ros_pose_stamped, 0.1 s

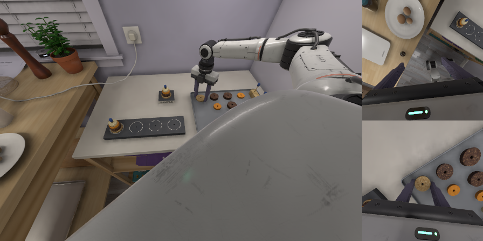R 455 -500 18, 0 0 -100, -98 -22 0, 54. L 428 241 317, 0 0 -100, 0 -100 0, 128. Base. Head -42 53. Camera 125 -50 516, 45 -40 -80, -67 -74 0
right_pose: {position: {x: 0.4546, y: -0.4995, z: 0.0179}, orientation: {x: -0.781, y: 0.625, z: 0.002, w: 0.001}}
right_gripper: {position: 0.0537}
left_pose: {position: {x: 0.4275, y: 0.2414, z: 0.3170}, orientation: {x: 1.000, y: 0.001, z: 0.000, w: 0.001}}
left_gripper: {position: 0.1280}
base: {forward: 0.0000, left: 0.0000, turn_left: 0.000}
head: {pan: -0.733, tilt: 0.925}

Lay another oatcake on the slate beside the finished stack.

right_pose: {position: {x: 0.4546, y: -0.4996, z: 0.0229}, orientation: {x: -0.781, y: 0.625, z: 0.001, w: 0.001}}
right_gripper: {position: 0.0521}
base: {forward: -0.0001, left: 0.0000, turn_left: 0.000}
head: {pan: -0.731, tilt: 0.925}
